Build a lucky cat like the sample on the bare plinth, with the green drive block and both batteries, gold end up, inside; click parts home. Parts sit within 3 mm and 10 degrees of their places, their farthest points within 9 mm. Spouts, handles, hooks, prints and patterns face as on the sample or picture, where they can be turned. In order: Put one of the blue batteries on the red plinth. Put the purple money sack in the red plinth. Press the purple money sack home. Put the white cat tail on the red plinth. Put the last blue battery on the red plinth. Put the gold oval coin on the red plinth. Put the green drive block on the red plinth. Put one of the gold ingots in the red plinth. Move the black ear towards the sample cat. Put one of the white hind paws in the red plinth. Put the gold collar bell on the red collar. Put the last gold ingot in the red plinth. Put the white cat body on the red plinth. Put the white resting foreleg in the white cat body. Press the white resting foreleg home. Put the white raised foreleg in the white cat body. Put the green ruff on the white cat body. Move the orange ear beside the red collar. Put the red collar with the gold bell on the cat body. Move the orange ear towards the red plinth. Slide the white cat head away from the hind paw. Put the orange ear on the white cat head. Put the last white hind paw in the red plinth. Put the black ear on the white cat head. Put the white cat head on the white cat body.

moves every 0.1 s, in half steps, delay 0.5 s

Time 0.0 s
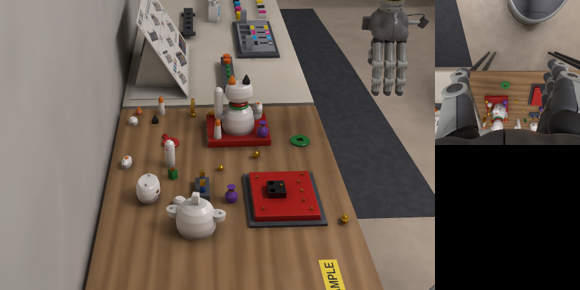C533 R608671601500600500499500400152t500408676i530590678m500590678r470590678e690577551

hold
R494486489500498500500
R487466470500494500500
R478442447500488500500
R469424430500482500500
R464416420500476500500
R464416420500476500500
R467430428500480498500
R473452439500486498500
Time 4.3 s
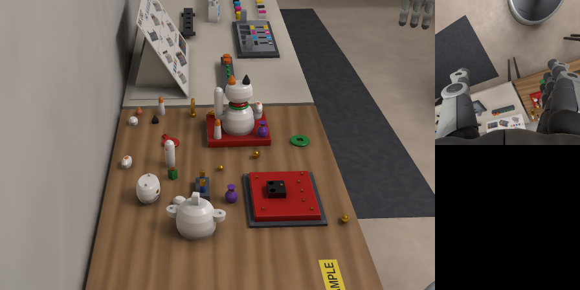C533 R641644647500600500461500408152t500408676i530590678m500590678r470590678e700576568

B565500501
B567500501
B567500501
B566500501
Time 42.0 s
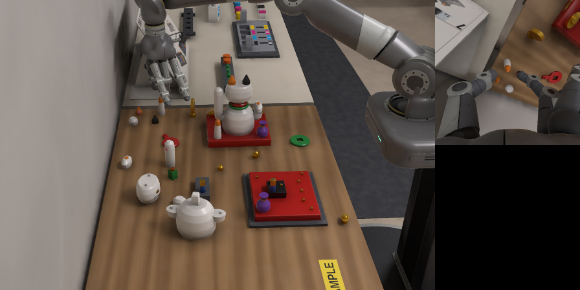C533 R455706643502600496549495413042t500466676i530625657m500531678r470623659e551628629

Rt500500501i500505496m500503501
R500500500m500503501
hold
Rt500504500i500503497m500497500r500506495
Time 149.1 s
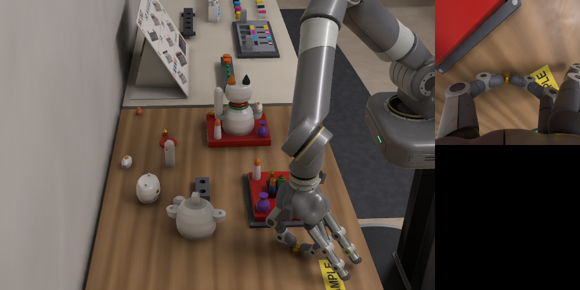C533 R545724489502600499581498441010t500480658i530622660m500514660r470624658e566604571

R532462590502440500500
R534472594502440500500t500507497i500493505m500490495r500495503
R531482586502446498500t500507496i500492505r500493504e535470570
R522502564502462498500t500508496i500492505m500489494r500493504
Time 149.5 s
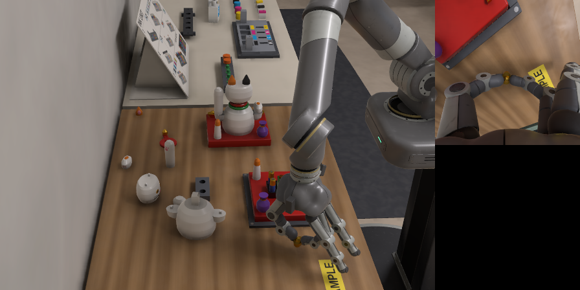C533 R546718491502600499584498446010t500481658i530616664m500514660r470614665e569601574

R512520541502478498500i500493504m500488494r500492504
R509524519502490498500i500492504r500493503
R503516506i500492504r500494503
R500508500
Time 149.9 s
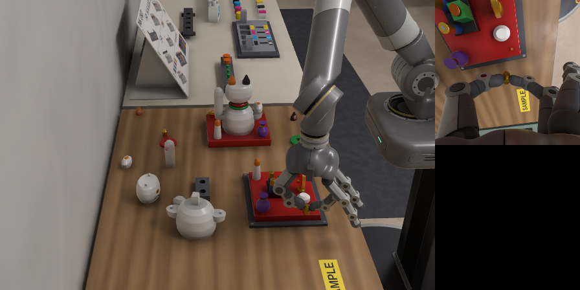C533 R552709509501600500599499484010t500481658i530613666m500514660r470607669e578590590

Ri500494503m500488493
hold
hold
hold
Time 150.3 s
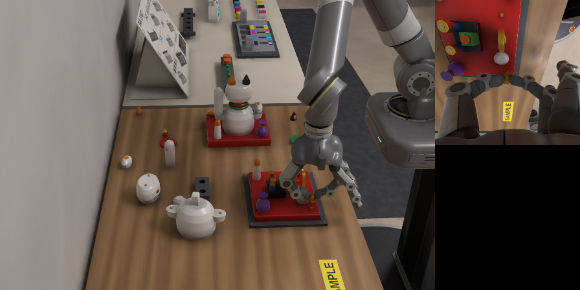C533 R556712519502600500600498504010t500481658i530603672m500514660r470599674e580588597

R502506502502498502500t500510494m500485491
R504512501504498501500m500484491r500499500
R502512500t500511494
R500510500
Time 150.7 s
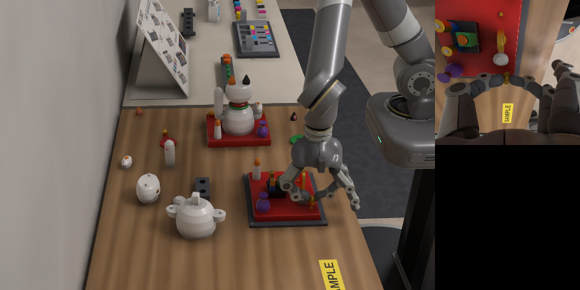C533 R556713519502600501600498504010t500481658i530596676m500514661r470595676e579589597

R500508500
R500508500
R500508500
R500508502
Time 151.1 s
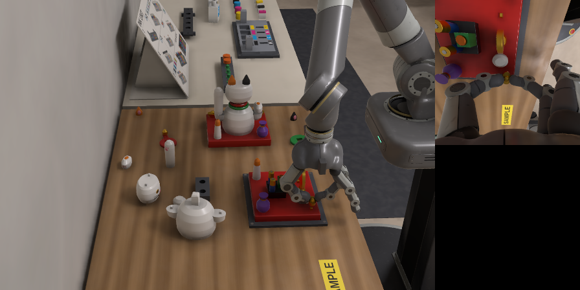C533 R556714519502600502600498505010t500481658i530595676m500514661r470595676e579589595

hold
hold
hold
R500508502t500515491i500501499m500477486r500502500
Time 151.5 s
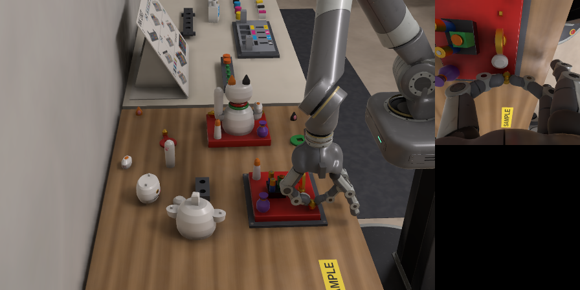C533 R556716519502600503600498505010t500481658i530595676m500514661r470594676e577590595

R500516502t500517489m500474483r500501500
R502522502i500500499
R502526502t500517490i500499500m500473483
Rr500499500
R501524504
